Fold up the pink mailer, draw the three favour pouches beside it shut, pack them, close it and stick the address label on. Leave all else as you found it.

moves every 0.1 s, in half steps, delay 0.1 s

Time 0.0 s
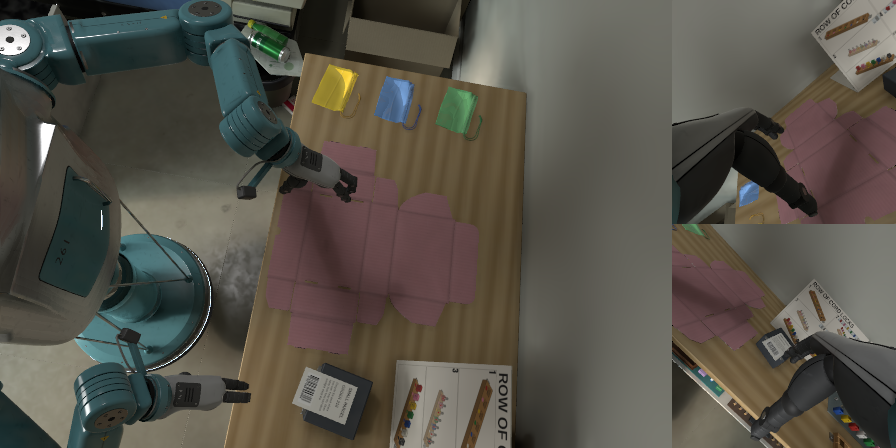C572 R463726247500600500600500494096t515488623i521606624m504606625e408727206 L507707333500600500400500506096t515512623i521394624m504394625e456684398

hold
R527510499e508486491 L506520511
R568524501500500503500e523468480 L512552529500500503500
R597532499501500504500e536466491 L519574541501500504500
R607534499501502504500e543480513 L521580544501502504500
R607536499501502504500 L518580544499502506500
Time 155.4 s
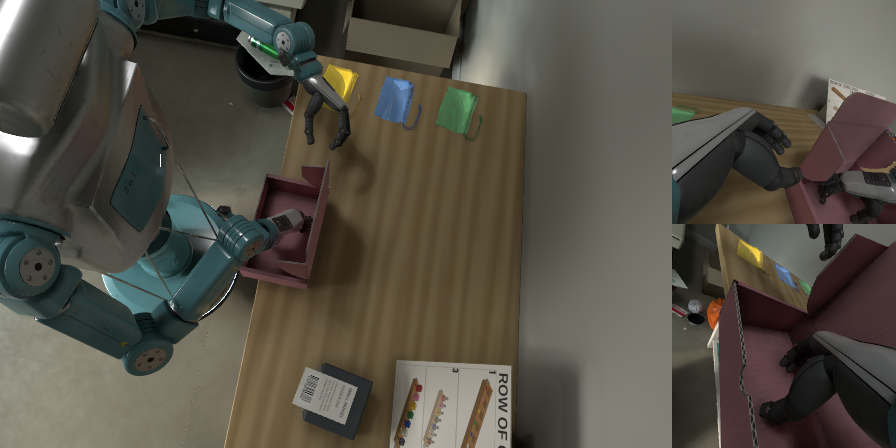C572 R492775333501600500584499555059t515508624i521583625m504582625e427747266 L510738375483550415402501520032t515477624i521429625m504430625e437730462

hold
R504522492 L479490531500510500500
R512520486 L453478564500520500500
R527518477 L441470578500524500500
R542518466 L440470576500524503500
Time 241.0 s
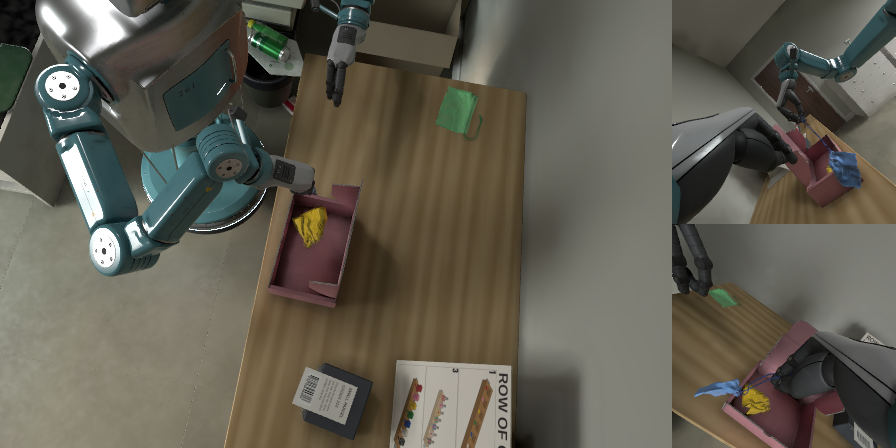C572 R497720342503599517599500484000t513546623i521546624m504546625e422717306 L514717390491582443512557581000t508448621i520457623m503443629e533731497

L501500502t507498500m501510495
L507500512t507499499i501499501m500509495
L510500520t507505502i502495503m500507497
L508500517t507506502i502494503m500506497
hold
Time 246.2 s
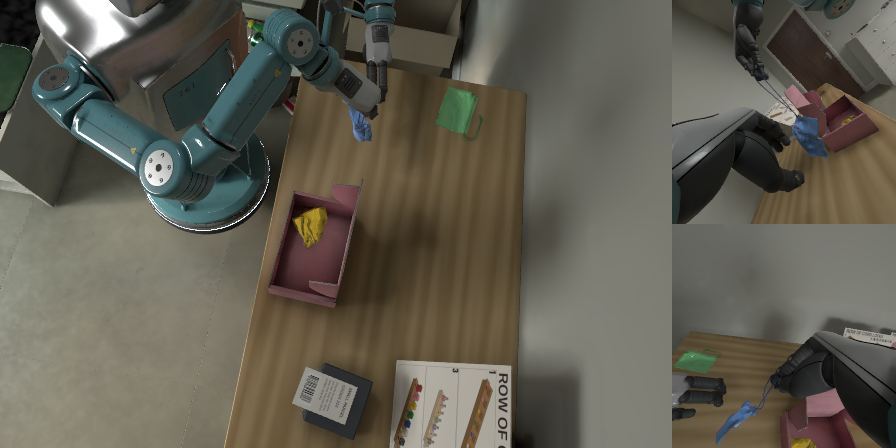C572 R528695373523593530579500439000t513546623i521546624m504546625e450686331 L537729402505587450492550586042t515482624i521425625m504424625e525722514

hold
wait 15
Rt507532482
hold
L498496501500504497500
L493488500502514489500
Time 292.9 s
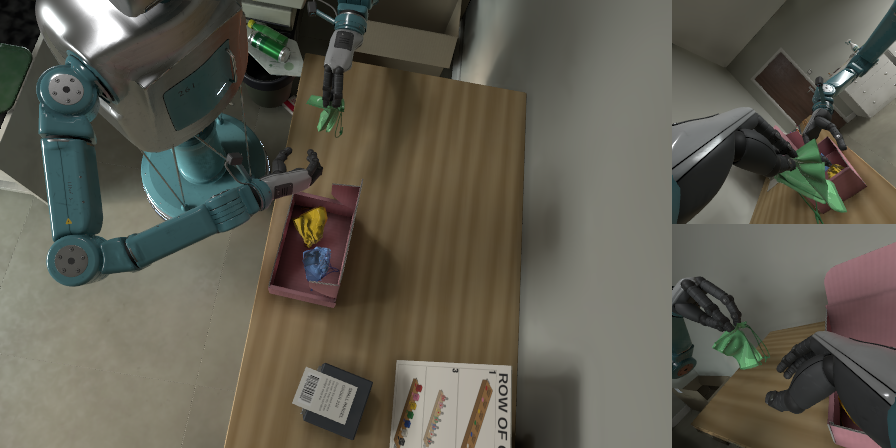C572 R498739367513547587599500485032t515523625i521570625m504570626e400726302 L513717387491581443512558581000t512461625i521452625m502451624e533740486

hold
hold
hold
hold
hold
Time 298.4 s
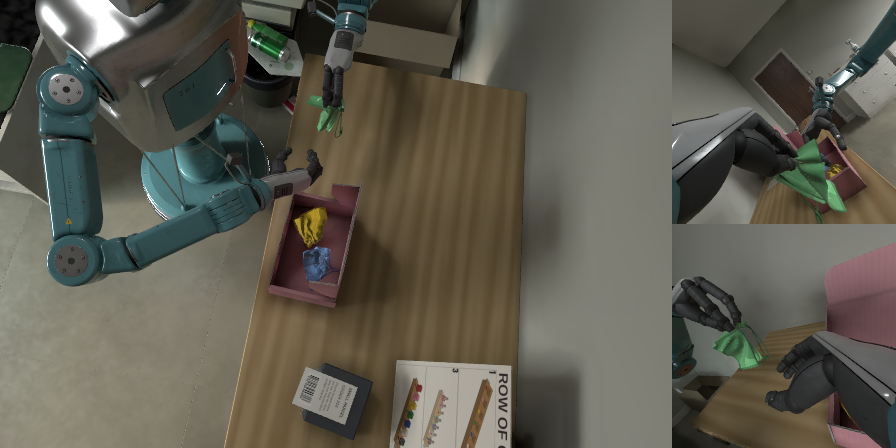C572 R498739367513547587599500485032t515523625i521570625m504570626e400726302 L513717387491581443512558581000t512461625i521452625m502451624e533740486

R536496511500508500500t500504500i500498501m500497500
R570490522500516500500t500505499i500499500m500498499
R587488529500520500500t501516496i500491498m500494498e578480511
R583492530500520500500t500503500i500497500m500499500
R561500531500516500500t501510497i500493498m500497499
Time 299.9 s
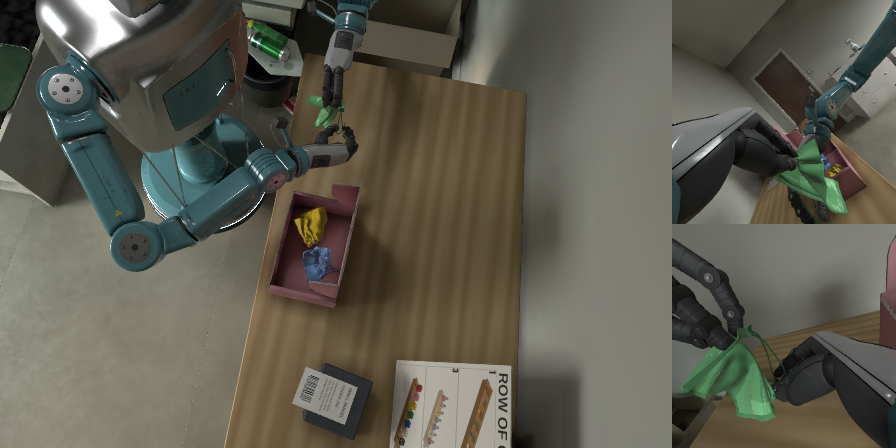C572 R521742384526547584595500470009t516535625i521559626m504560625e424731311 L513717387491581443512558581000t512461625i521452625m502451624e533740486

Rt499505500i500494500m500495500
Rt499505500i500494500m500495500
Rt500506500i500494500m500495500
Rt500506500i500494499m500494500
Rt500506499i500494498m500494499
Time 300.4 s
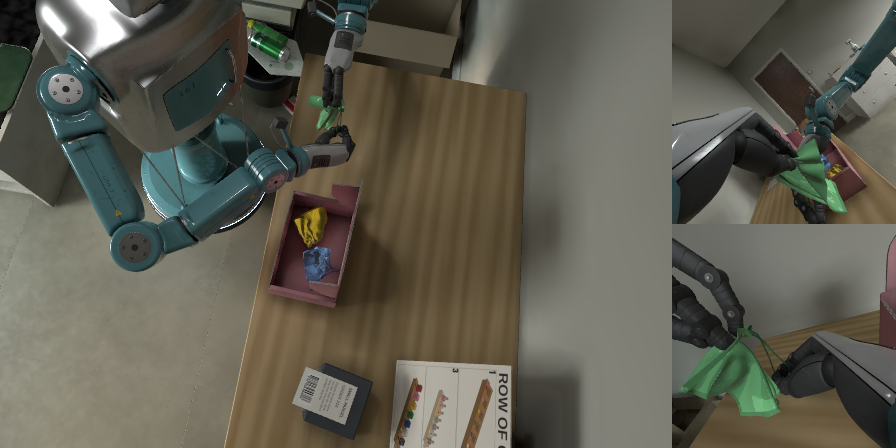C572 R521742384526547584595500470000t515542625i521552626m504552626e424731311 L513717387491581443512558581000t512461625i521452625m502451624e533740486

Rt501509496i500493497m500497498
Rt502524491i498483493m501492496
Rt504536482i497476488m501488493
Rt506538480i496474486m501487493
hold
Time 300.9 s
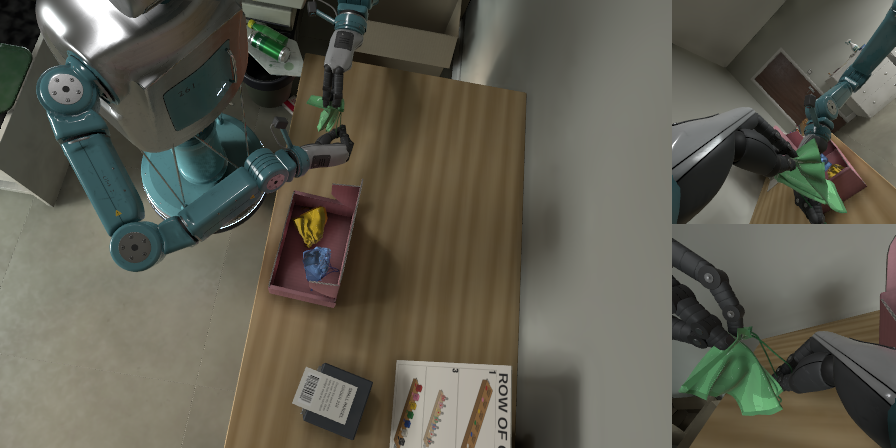C572 R521742384526547584595500470000t514546624i522549625m505548625e424731311 L513717387491581443512558581000t512461625i521452625m502451624e533740486

hold
hold
hold
hold
hold
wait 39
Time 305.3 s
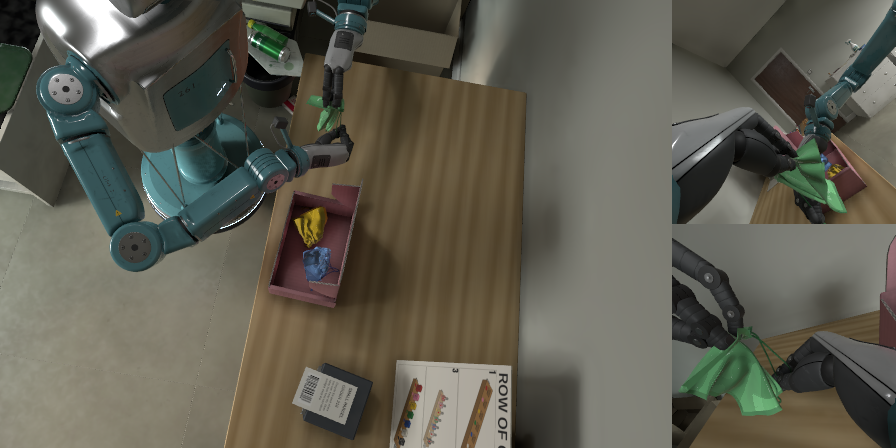C572 R521742384526547584595500470000t514546624i522548625m505548625e424731311 L513717387491581443512558581000t512461625i521452625m502451624e533740486

hold
hold
hold
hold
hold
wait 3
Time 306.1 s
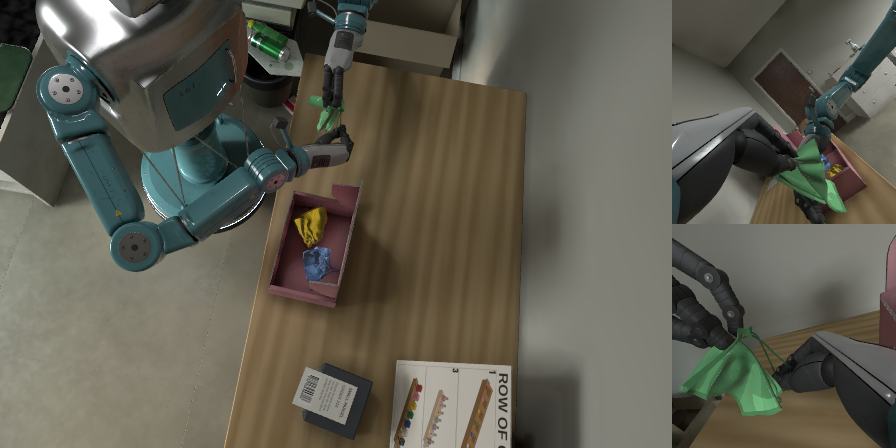C572 R521742384526547584595500470000t514546624i522548625m505548625e424731311 L513717387491581443512558581000t512461625i521452625m502451624e533740486

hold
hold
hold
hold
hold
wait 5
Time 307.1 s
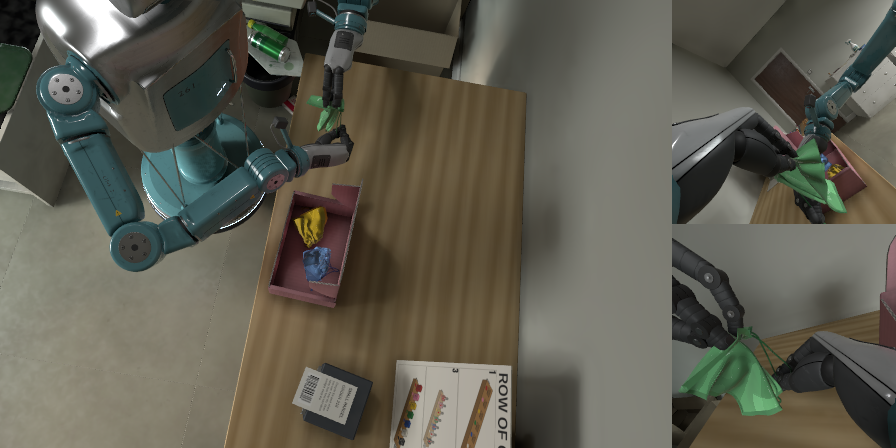C572 R521742384526547584595500470000t514546624i522548625m505548625e424731311 L513717387491581443512558581000t512461625i521452625m502451624e533740486

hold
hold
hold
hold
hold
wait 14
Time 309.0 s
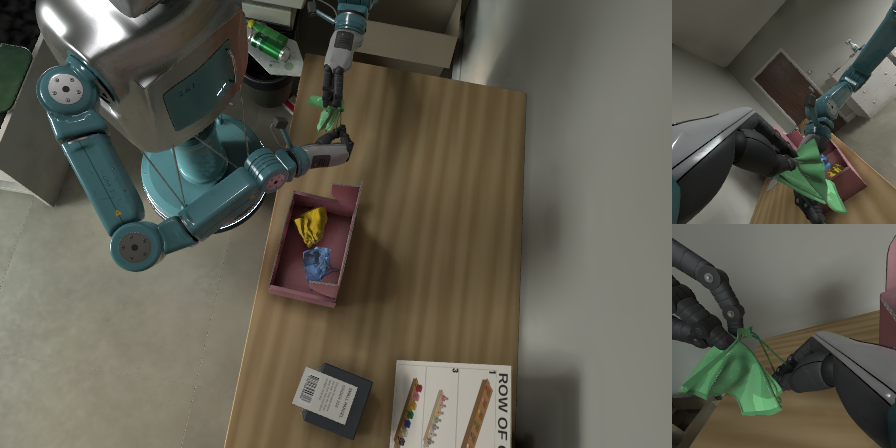C572 R521742384526547584595500470000t514546624i522548625m505548625e424731311 L513717387491581443512558581000t512461625i521452625m502451624e533740486

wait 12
R486486478487496503500
R473474458474490505500
R466466448468488507500
R465468451466486508500e479422476
R468468454464488509500
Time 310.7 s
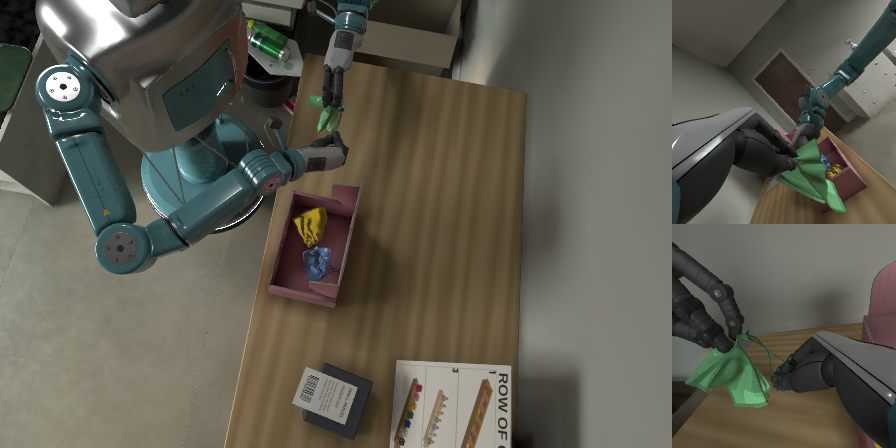C572 R516738377521560577597499475000t514547624i522548625m505548625e421721307 L513717387491581443512558581000t512461625i521452625m502451624e533740486

R470468457464490509500
R472466461466492508500
R475464464466492508500
R479466469463496508500
R483466471463498508500
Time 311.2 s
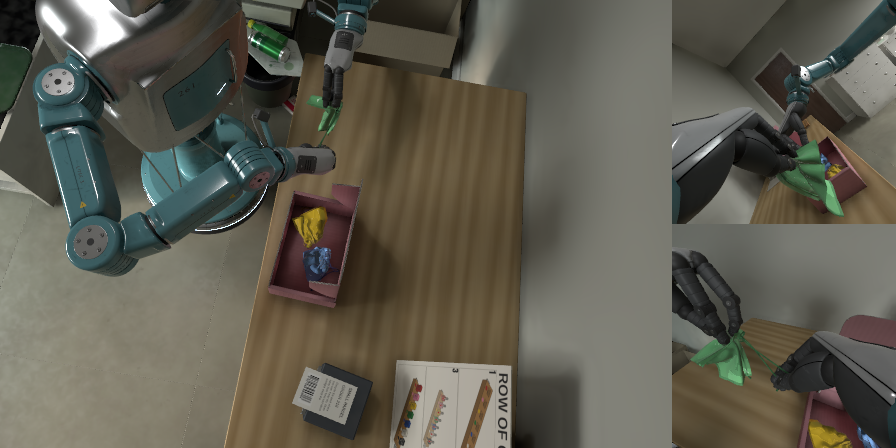C572 R508731365510582556599500484000t514547624i522548625m505548625e417705303 L513717387491581443512558581000t512461625i521452625m502451624e533740486

R483466475463498508500
R485466474465500507500
R483468471465500507500
R479472463468500504500e489454506
R478482454480500503500
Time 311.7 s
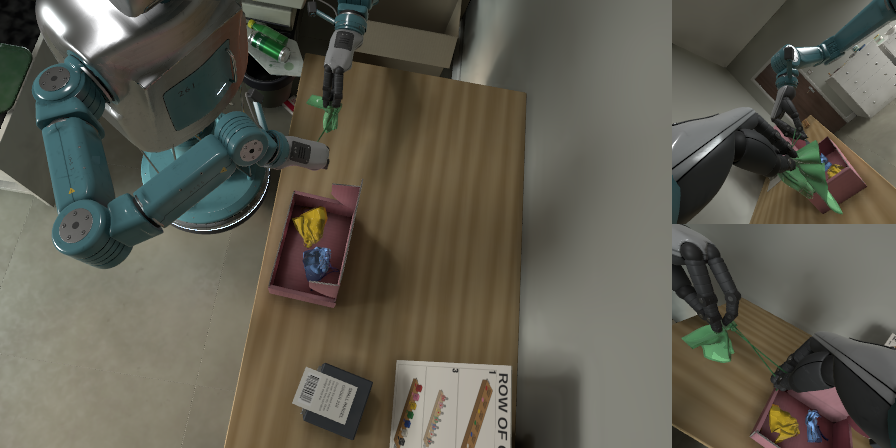C572 R503722356504596527599500485000t514547624i522548625m505548625e418691305 L513717387491581443512558581000t512461625i521452625m502451624e533740486

R477492450490500503500
R480498457
R485500467 Lm503511494
R488500474 Lt508462480
R489500476
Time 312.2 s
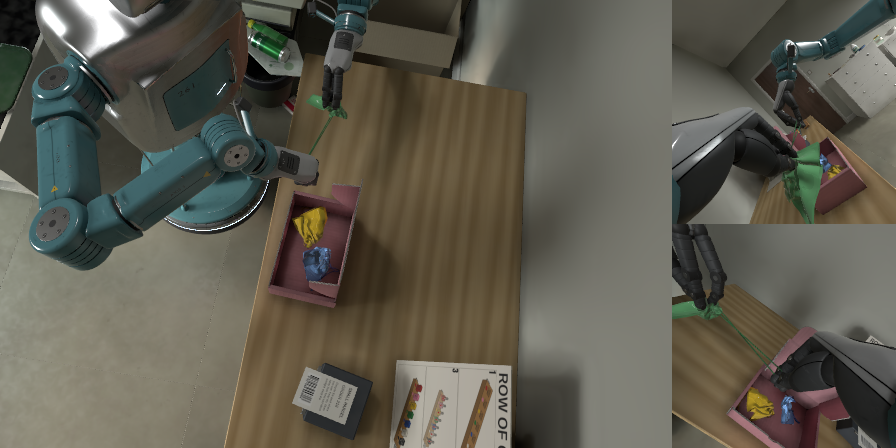C572 R498720345502599517599500485000t514548624i522549625m505547625e412689303 L513717387491581443512558580000t511460625i521452625m503449625e533740486

R494502482
Lm500515491
hold
hold
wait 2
L508500514i497523487
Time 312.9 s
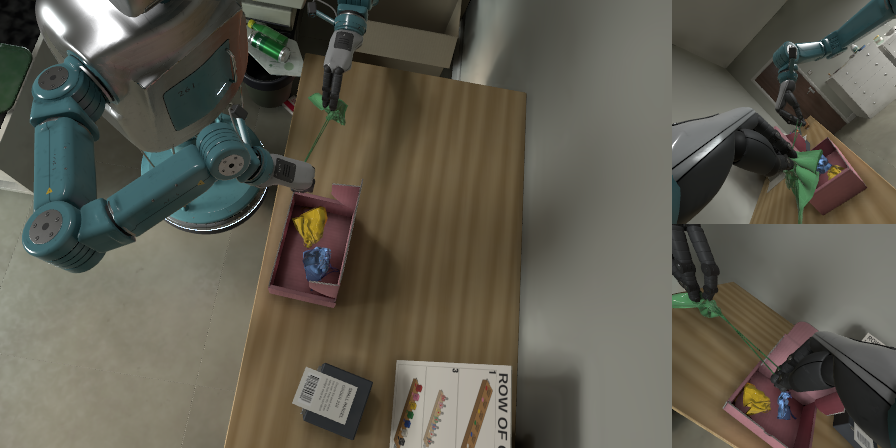C572 R497720342502599517599500485000t514548624i522549625m505547625e409690303 L512717387491581442512558580000t510459624i521452625m505446627e533740486

L511500524
hold
L504500509
hold
R499500496
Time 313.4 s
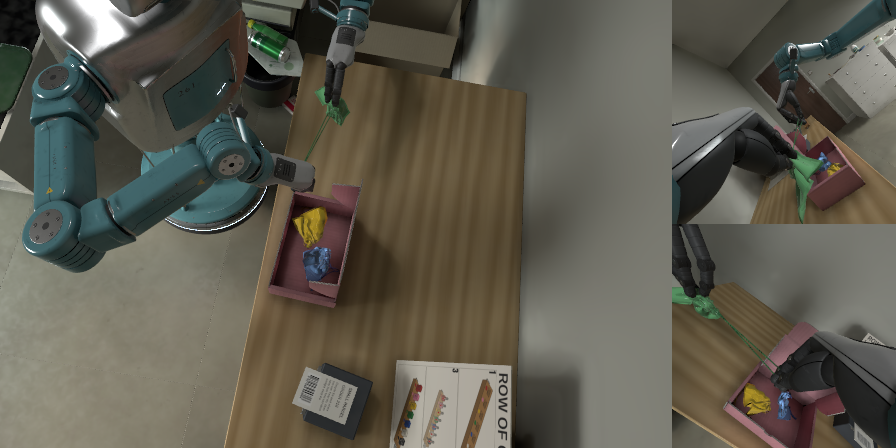C572 R497720343502599517599500485000t514548624i522549625m505547625e409690303 L514717390490581442512558580000t509457624i521453625m505445627e532740490

hold
L503500508
L507500512
L507500515
hold
hold
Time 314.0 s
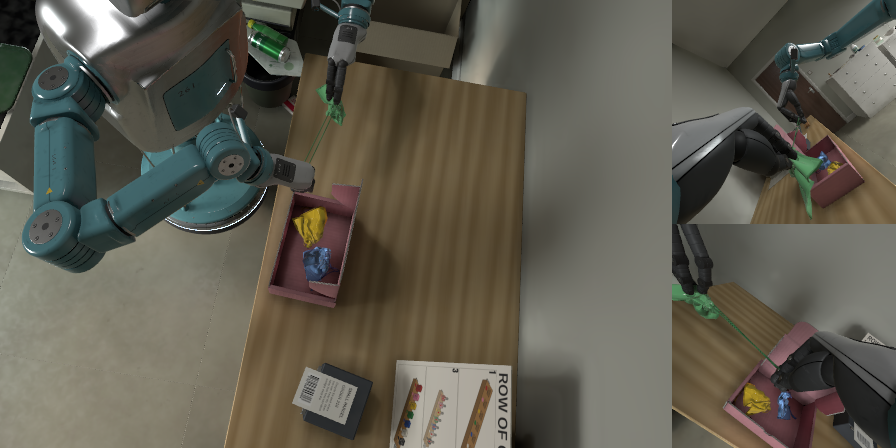C572 R497720343502599517599500485000t514548624i522548625m505547625e409690303 L514717391491581442512558580000t508457623i521453625m504445627e531739492

L502498503502500499500
hold
hold
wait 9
L506500511
L508500517
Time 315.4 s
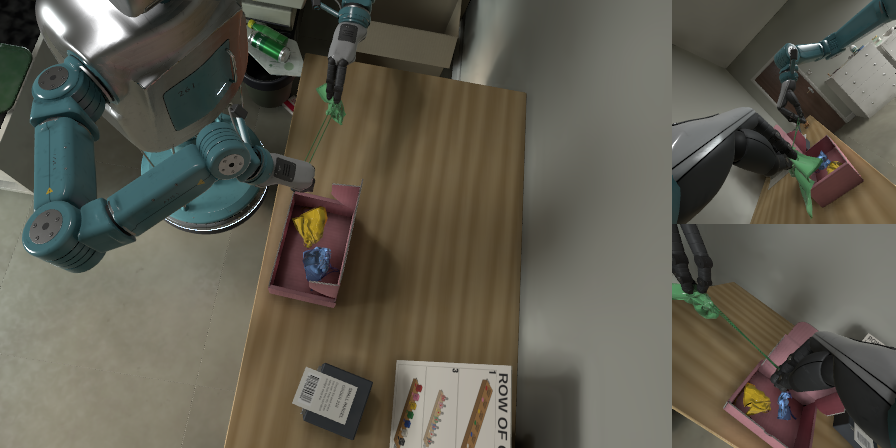C572 R497720343502599517599501485000t514548624i522548625m505547625e409690303 L514717391491581443512558580000t508457623i521453625m504445627e531739492

L507500515
hold
hold
hold
hold
Lt512468483
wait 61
R505492506498502494500
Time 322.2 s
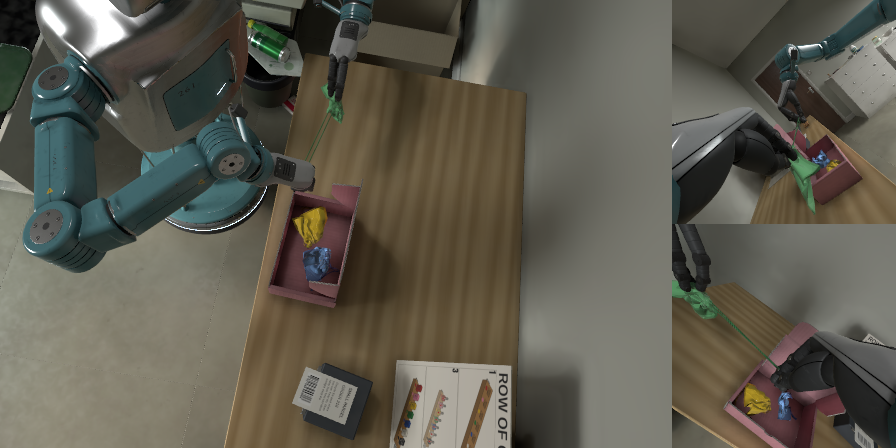C572 R497720343502599517599500485000t514548624i522549625m505547625e410690303 L515717393490581443513558580000t507455623i521454624m504443628e530739494

R510482520494502489500t505525488i497483492m500494496
R513478530493502488500t503503497i499498498m499505499
R514478535493502488500t501486500i499512500m499513500 Lm501519490
R512478536493502488500t502487500i500512500m500512501
R513478533493502488500t501485502i499512500m500510502
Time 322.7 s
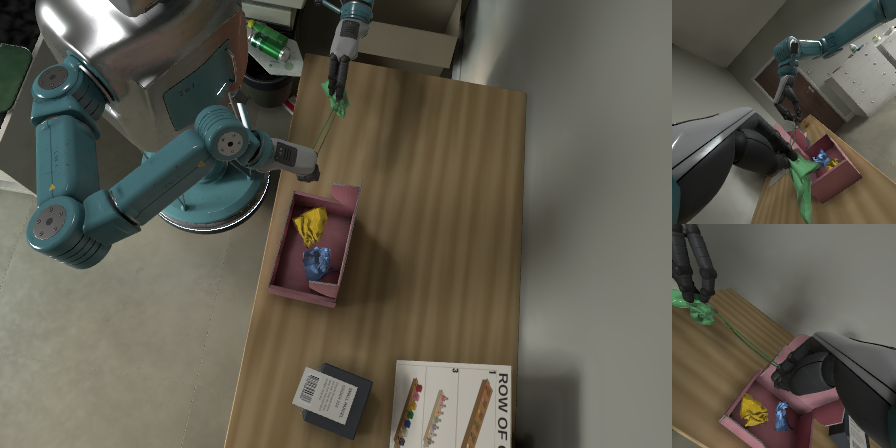C572 R499716348510599512598492484000t514547623i522553625m504552624e412687304 L516717394491582443512558581000t506455623i521455624m503443628e530739495

R507488522t500492501i500505500 Li499510494
Rm500502500
R501500502500500500500t500498500i500499500
hold
hold
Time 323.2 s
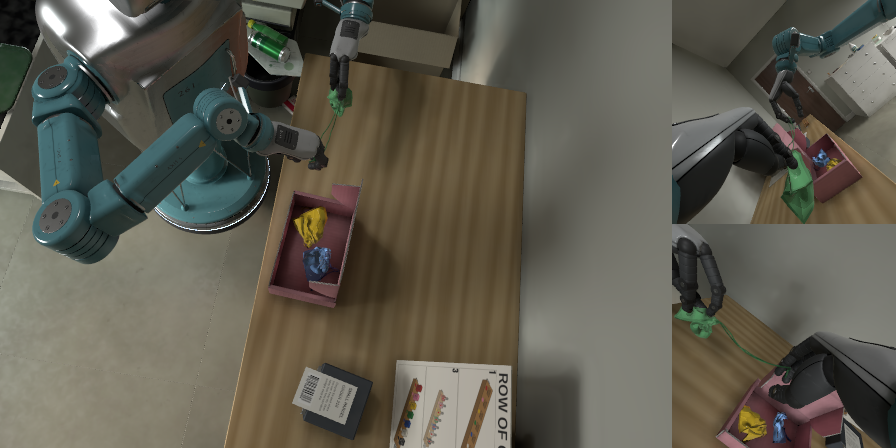C572 R501713352515599508598486484015t515532624i521563625m504562625e415685306 L515717394491582443512558581000t506454622i519467618m501444628e530739495

hold
hold
hold
hold
hold
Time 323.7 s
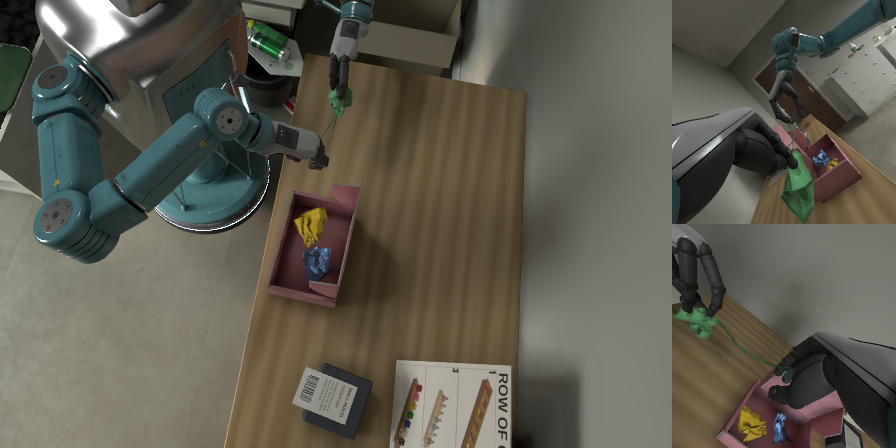C572 R501713353515599508598486484015t515532624i521562625m504562625e415685306 L515717394491582443512558581000t506454622i519467618m501444628e530739495

hold
Rt500498501i500504501m500499499
Rt500487502i499516503m500489490
Rt500472502i497531502m501482473
Rt500464499i495536498m502484459
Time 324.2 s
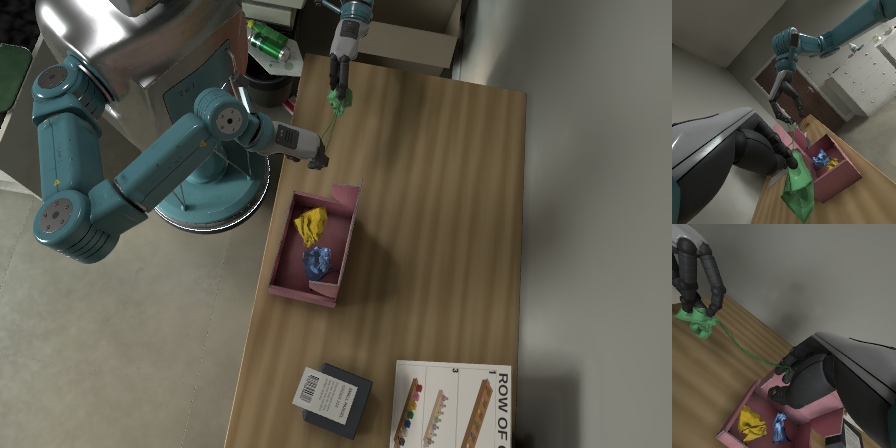C572 R501713352515599508598486484020t515528625i521568627m504558622e415685306 L515717394491582443512558581000t506454622i519467618m501444628e530739495

Rt500469496i495526495m501494467
Rm501499482
Rm501499493
Rm500500495
Rm500501496
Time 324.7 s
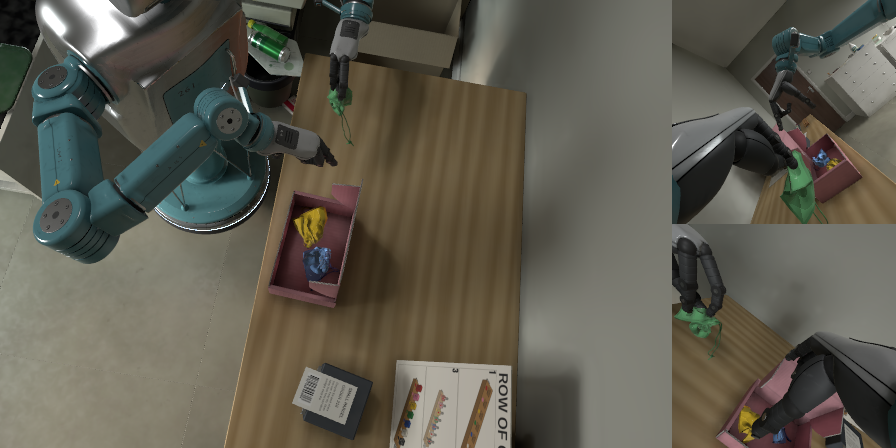C572 R501713352515599508598486484069t515489623i515603625m506543579e415685306 L515717394491582443512558581000t506454622i519467618m501444628e530739495

Rm500501497
hold
hold
hold
hold
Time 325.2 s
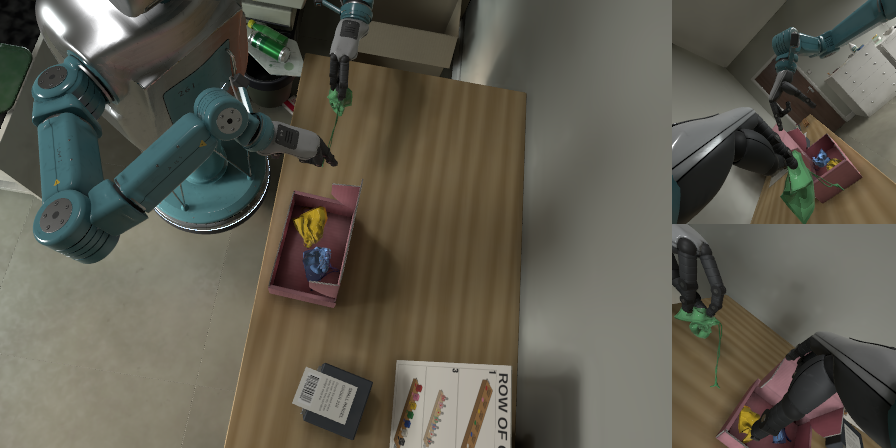C572 R501713352515599508598486484070t515488623i515603625m506544574e415685306 L515717394491582443512558581000t506454622i519467618m501444628e530739495

hold
hold
hold
hold
hold
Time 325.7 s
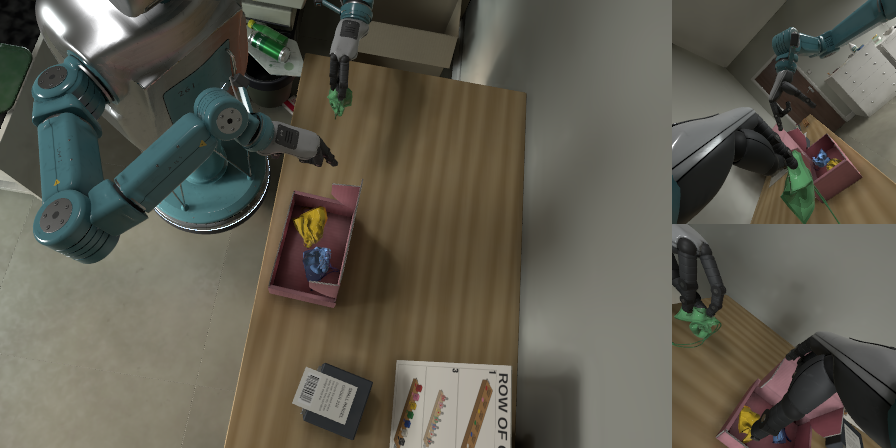C572 R501713352515599508598486484071t515488623i515603624m506543574e415685306 L515717394491582443512558581000t506454622i519467618m501444628e530739495

hold
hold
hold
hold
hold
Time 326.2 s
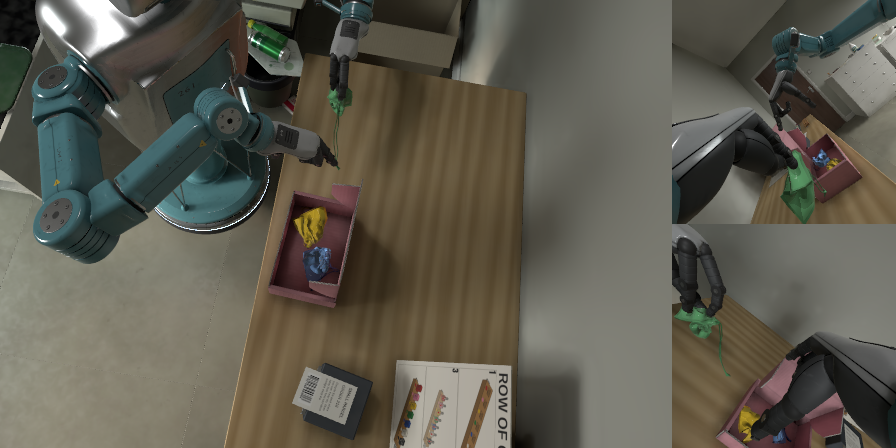C572 R501713352515599508598486484071t515488623i515604624m506543574e415685306 L515717394491582443512558581000t506454622i519467618m501444628e530739495

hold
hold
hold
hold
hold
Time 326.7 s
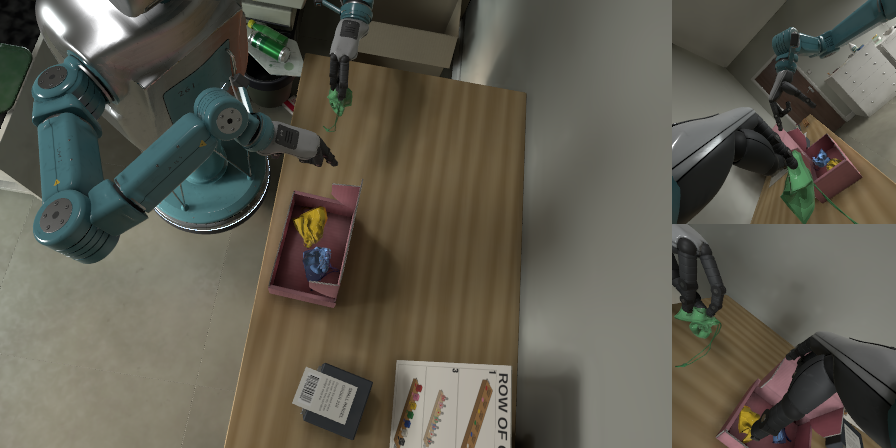C572 R501713352515599508598486484071t515488623i515604624m506543574e415685306 L515717394491582443512558581000t506454622i519467618m501444628e530739495

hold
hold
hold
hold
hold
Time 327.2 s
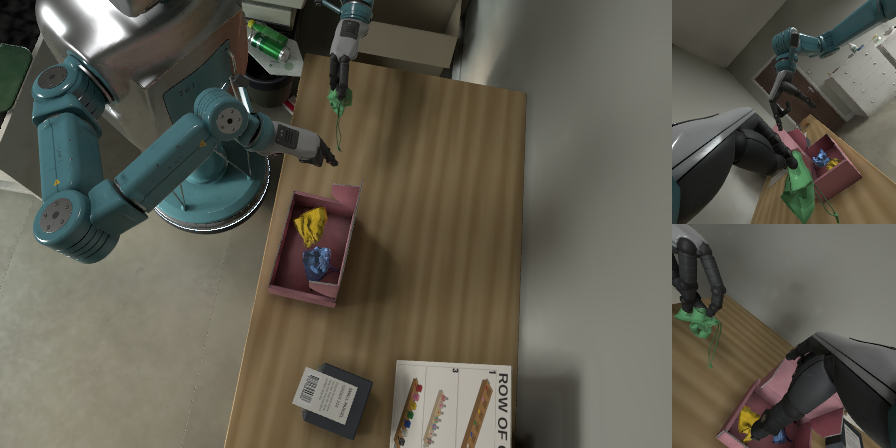C572 R501713352515599508598486484071t515488623i515604624m506543574e415685306 L515717394491582443512558581000t506454622i519467618m501444628e530739495

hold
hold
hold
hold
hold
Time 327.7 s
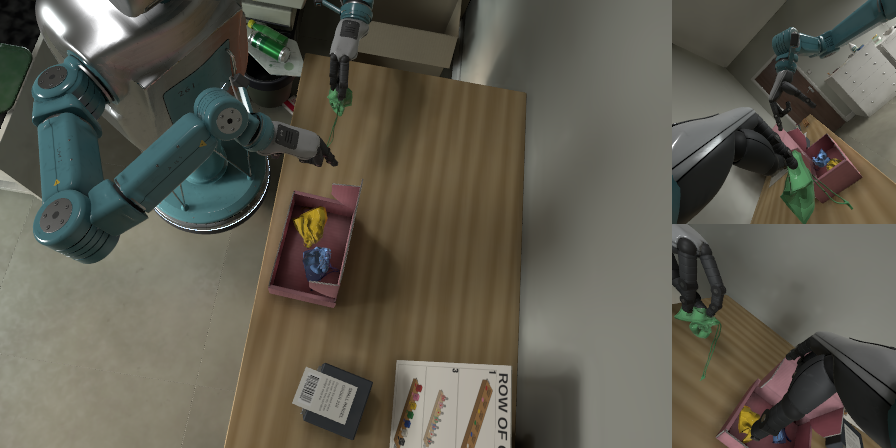C572 R501713352515599508598486484071t515488623i515604624m506543574e415685306 L515717394491582443512558581000t506454622i519467618m501444628e530739495

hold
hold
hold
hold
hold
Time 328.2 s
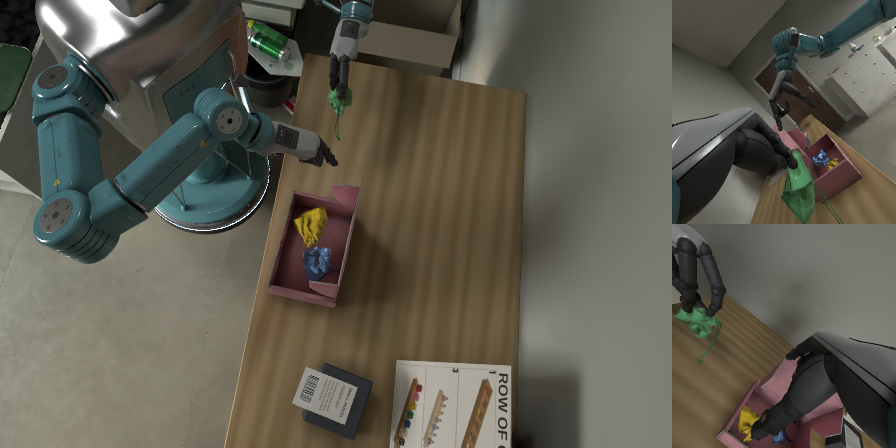C572 R501713352515599508598486484071t515488623i515604624m506543574e415685306 L515717394491582443512558581000t506454622i519467618m501444628e530739495

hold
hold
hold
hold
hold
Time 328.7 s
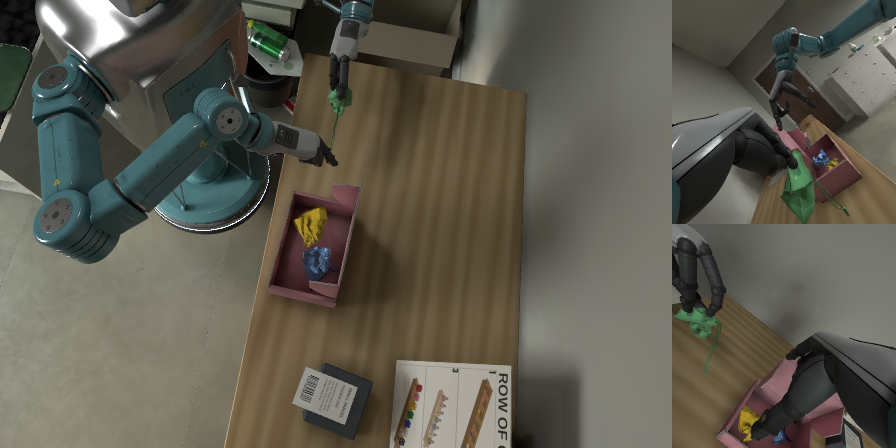C572 R501713352515599508598486484071t515488623i515604624m506543574e415685306 L515717394491582443512558581000t506454622i519467618m501444628e530739495

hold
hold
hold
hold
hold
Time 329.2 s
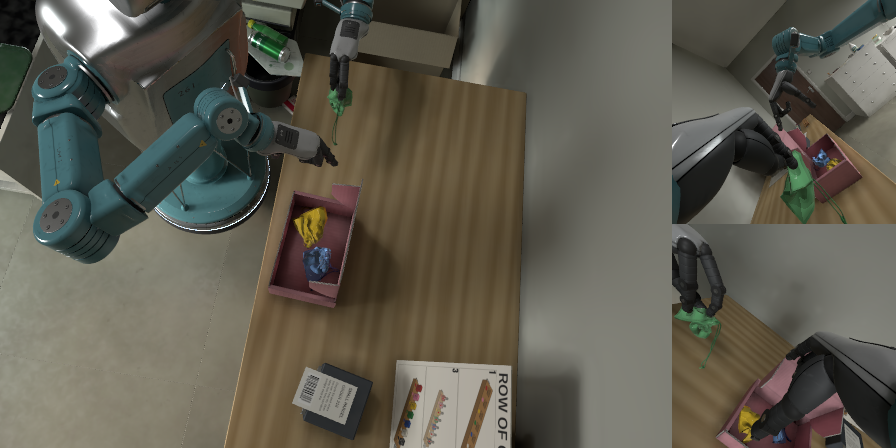C572 R501713352515599508598486484071t515488623i515604624m506543574e415685306 L515717394491582443512558581000t506454622i519467618m501444628e530739495

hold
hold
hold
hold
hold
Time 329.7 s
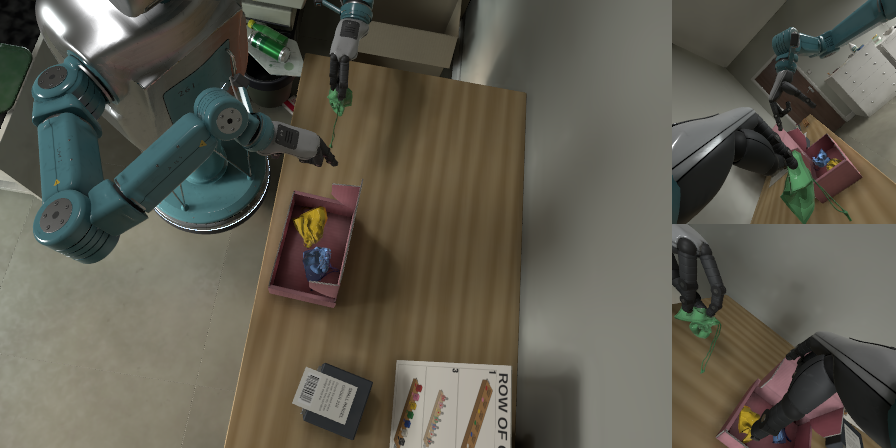C572 R501713352515599508598486484071t515488623i515604624m506543574e415685306 L515717394491582443512558581000t506454622i519467618m501444628e530739495

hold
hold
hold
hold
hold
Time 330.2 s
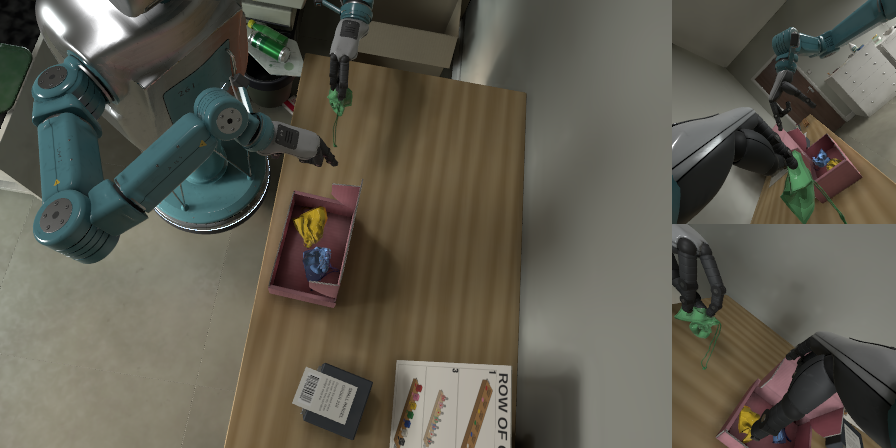C572 R501713352515599508598486484071t515488623i515604624m506543574e415685306 L515717394491582443512558581000t506454622i519467618m501444628e530739495

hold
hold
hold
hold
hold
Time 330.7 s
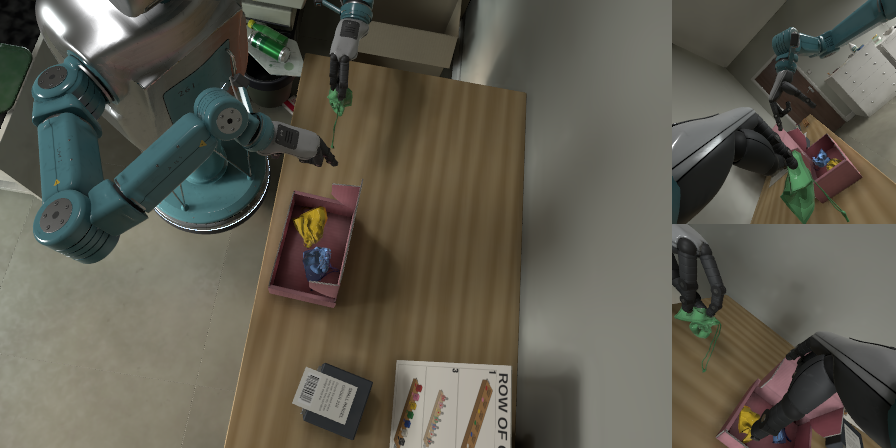C572 R501713352515599508598486484071t515488623i515604624m506543574e415685306 L515717394491582443512558581000t506454622i519467618m501444628e530739495

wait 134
Rm500500502
Ri502502500m499502517
Ri504502499m498521539
Ri505501500m498545546
Ri504501500m499554532
Rm500542511
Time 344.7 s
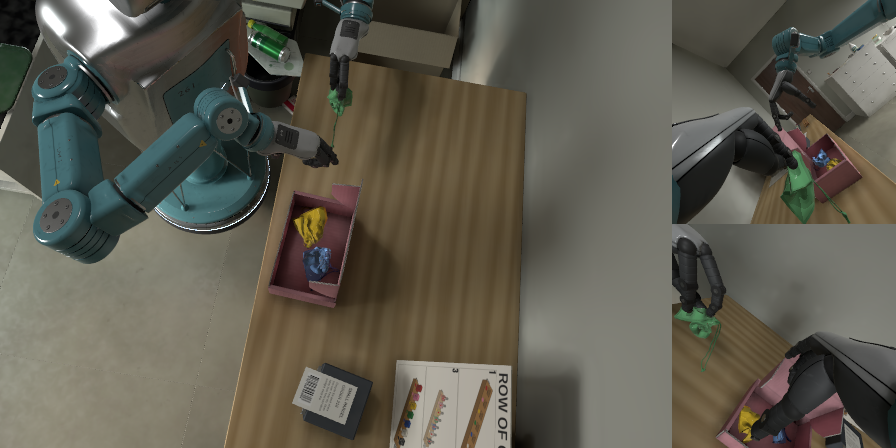C572 R501713352515599508598486484081t515488623i519605624m504562614e415685306 L515717394491582443512558581000t506454622i519467618m501444628e530739495

Rm500523500
hold
hold
hold
hold
hold
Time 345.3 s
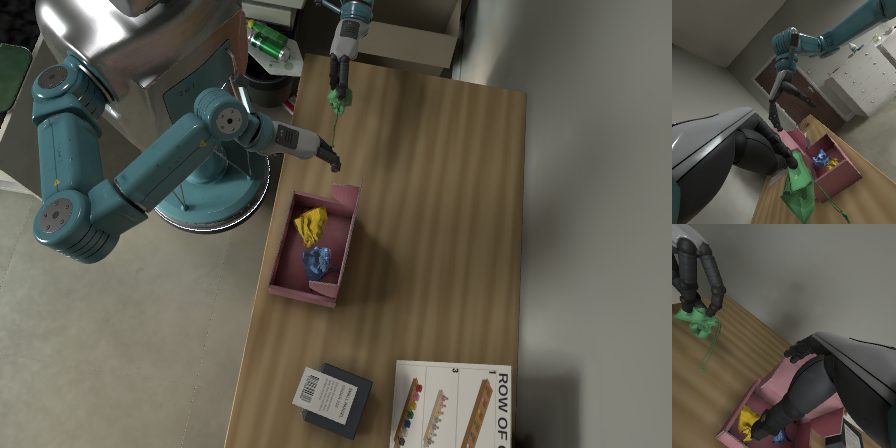C572 R501713352515599508598486484096t515488623i521606624m504606625e415685306 L515717394491582443512558581000t506454622i519467618m501444628e530739495

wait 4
R463498481502500496500t500509501i500493501m500496500e451502485 L512492466500484500500
R422498461506500491500t500514501i500487501m500491500 L522486433497468500500
R403498448507500490500t500516501i500485501m500488500 L512482413497462500500
R405498452507500490500t500514500i500488500m500488500 L500482412499460498500
R408498455507500490500t500514500i500488500m500488500 L485480414497458500500t513468483
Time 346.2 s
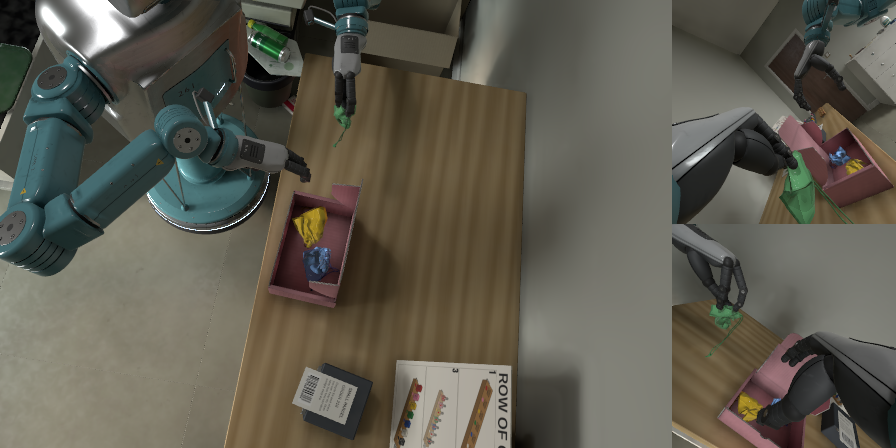C572 R486713345521597512597481483075t515503624i521591625m504596625e399688301 L519715380503581442496558581000t506454622i519467618m501444627e535738482

R405500452507500490500t500513500i500488500m500488500 L468480419497458500500
R404498453507500490500t500513500i500488500m500488500 L449480430497460500500
R406498453508500491500t500510500i500488500m500488500 L440480445497460500500
R406498453508498491500t500503500i500495500m500488500 L438482464497462500500t511473485
R406498453507498490500t500501500i500496500m500495500 L443486478499466498500i499509494
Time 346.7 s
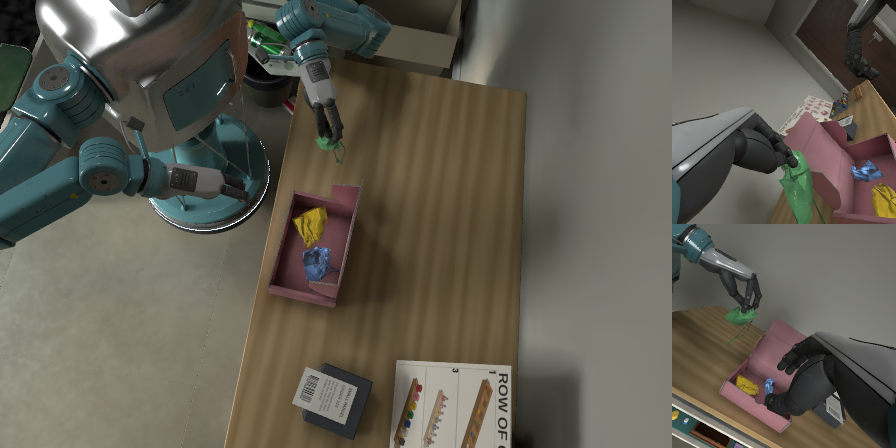C572 R462712333531593518594472481038t515521624i521572625m504577625e363698305 L509710363523580445467560573000t509448621i519465619m500444628e535734445

R406498453507500490500t500502500m500495500 L461492479499478498500e475464428
R406496453507500490500t500499500i500499500m500499500e402528582 L485498467500488500500e492462463
R408498452508500491500t501508499i500494499m500496500e421532581 L499504453e503456485
R408498452508500491500t500501500i500499500m500499500e437534576 L504504442503498500500e510450493
R406498453507500490500t501506499i500496499m500498499e449532569 L505506441e508458494
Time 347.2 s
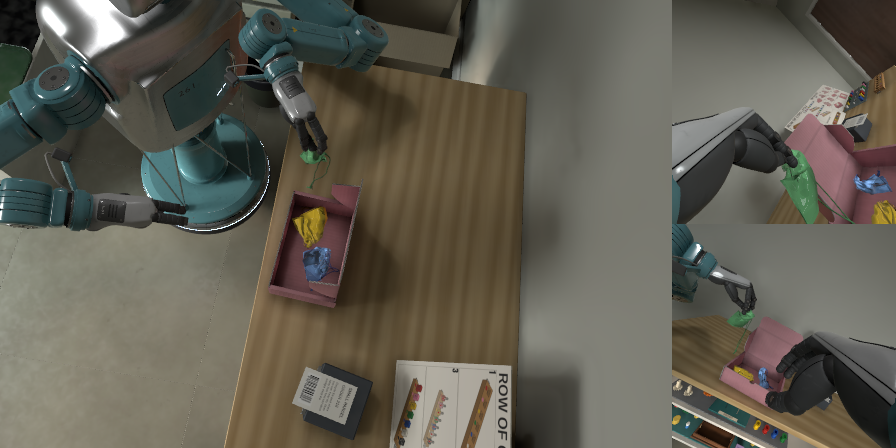C572 R438711320540588524591465479029t515525624i521568625m504570625e334706325 L503709354532580449457560568000t509448621i519465619m500444628e531724428

R412500457506498491500t500498500i500502500m500501500e464530558 L507506440501502502500e499476488
R444502472504498495500m500501500 L508506441
L508506441501504502500
R499500498t500499501 L507506440
L508512444
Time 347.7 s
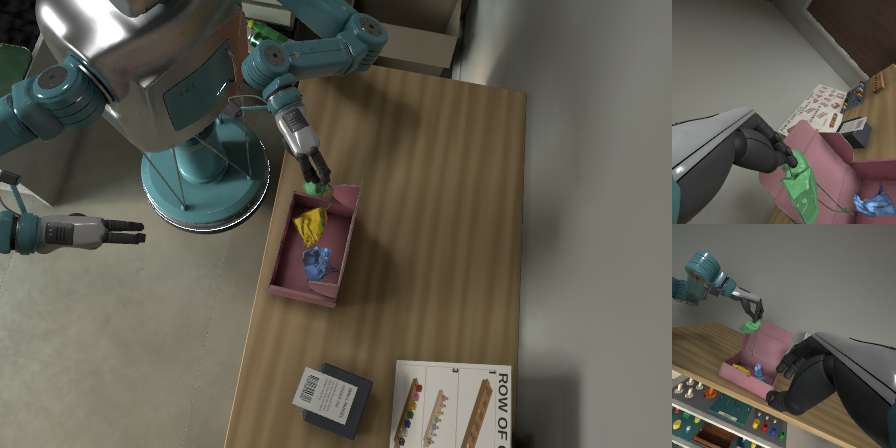C572 R424711313545585528589460479031t515524624i521569625m504570625e326712337 L505710338530581450457558569000t509448621i519465619m500444628e529718424

L508536464504502502500
L509562486509502506500
L512578496512500509500e501532514
L512580496512500509500
L510578497510500507500
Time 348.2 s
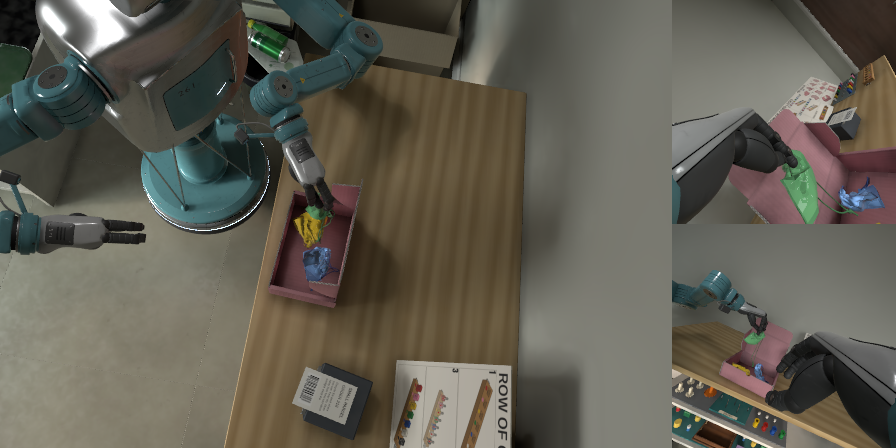C572 R424711313545585527589460479031t515524625i521569625m504570625e326712337 L508724332526586456455551573000t509448621i519465619m500444628e527723423

L510578497512500506500
L510574497509500506500
L508570497509500506500
L508568497506500505500e498524511
L509566498506500505500t510475486
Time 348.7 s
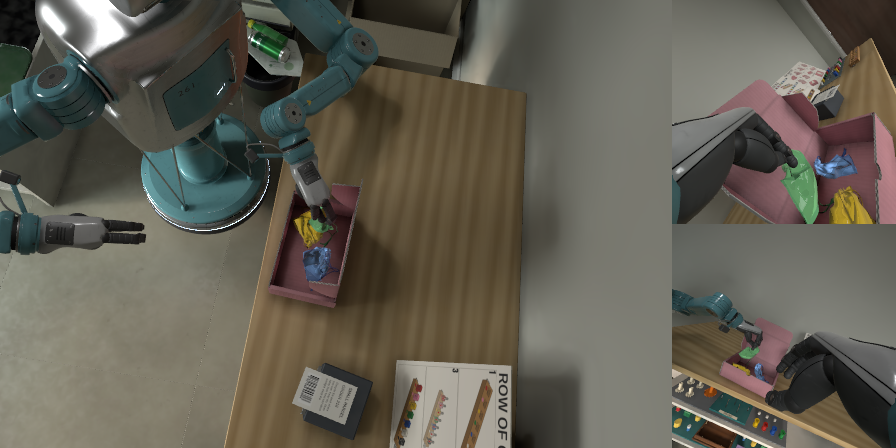C572 R424711313545585527589460479031t515524625i521569625m504570625e326712337 L510743331521591464453542577000t509448621i519465619m500444628e526732426

L510566497507500502500
L509564498507500502500
L509564498505500504500
L509560498505500504500
L504540499
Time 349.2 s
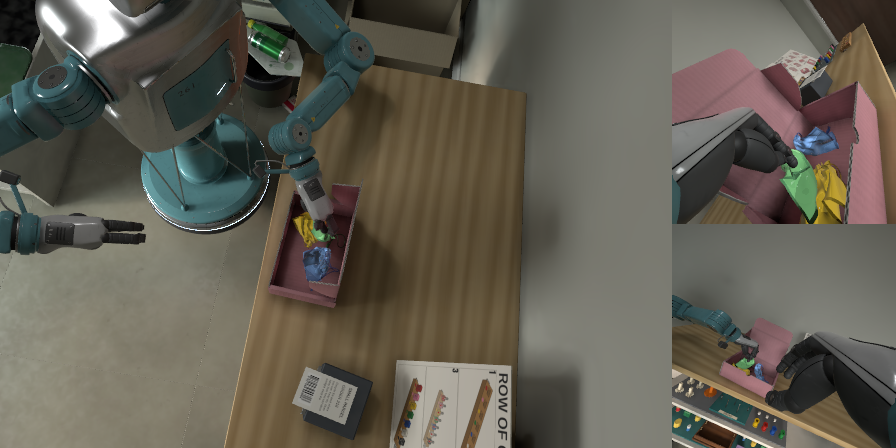C572 R424711313545585527589460479031t515524625i521569625m504570625e326712337 L512761331519593469451536580000t509448621i519465619m500444628e525738429

hold
hold
L500498500501500502500
hold
L500500500500500500500
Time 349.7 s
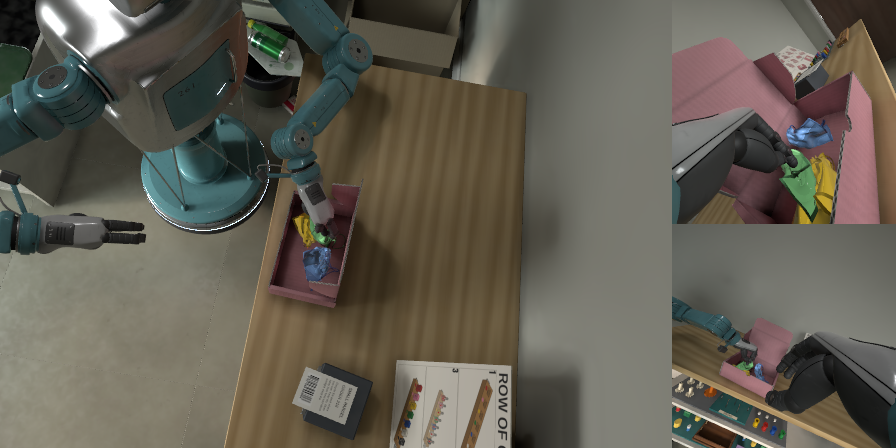C572 R424711313545585527589460479031t515524625i521569625m504570625e326712337 L512764331518594470451535580000t509448621i519465619m500444628e524740430

hold
R516510508502500503500 Lt509480488i499506496m505516491
R545526519508498511500 Lt507497497i501492503m504506495
R567536529514498515500 L490478497496500498500t505509502i502484505m503504496e502486493
R574540531515498516500 L472438493491500494500t504520504i502476506m501496498e500474480
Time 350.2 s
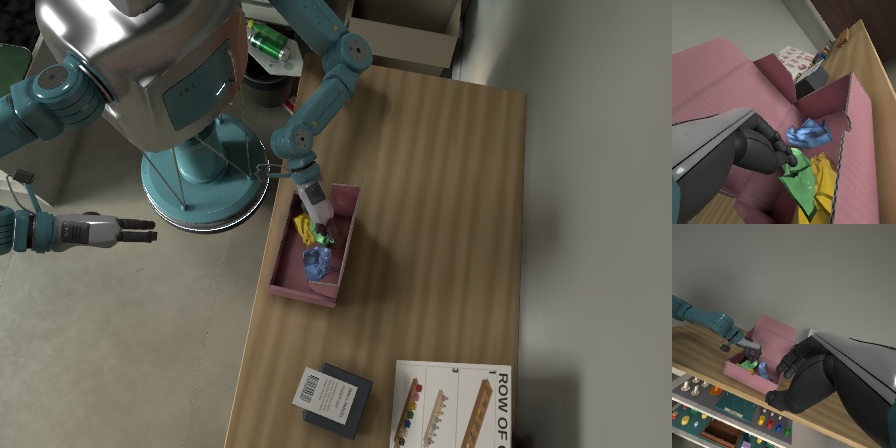C572 R430714316540586531591466478031t515524625i521569625m504570625e328710334 L512764331518594470451535580000t511448620i520463619m503442627e524740430

R573542533513498517500 L458406494487500493500t505530505i502470506m502489498e497468470
R573542533513498517500 L454396500487500493500t506538505i501464506m502486497e496468468
R573542533514498515500 L457404520487500493500t506543506i501461507m501488498e499470478
R573540533514498515500 L464416552488498491500t507549507i500457509m500496500e509478498
R555532526510498513500 L469428579490496493500t504517502i500483502m499501501e517484512
